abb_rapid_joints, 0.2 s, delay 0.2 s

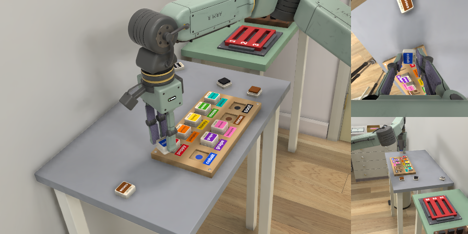R joints 55 105 -83 104 -74 93 6, 710 -13 78, 1 0 -100, 69 -72 1, 32. Torso joints 579. Camera 540 672 624, 17 -80 -57, -99 -15 -8
MoveAbsJ [55.2,104.8,-83.0,103.9,-74.3,93.0,6.0], vmax, fine, tool0;
g_MoveTo 31.8;
Set_torso [579.5];

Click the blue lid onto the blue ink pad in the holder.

MoveAbsJ [63.1,102.9,-79.1,114.8,-73.4,94.3,-8.5], vmax, fine, tool0;
g_MoveTo 23.1;
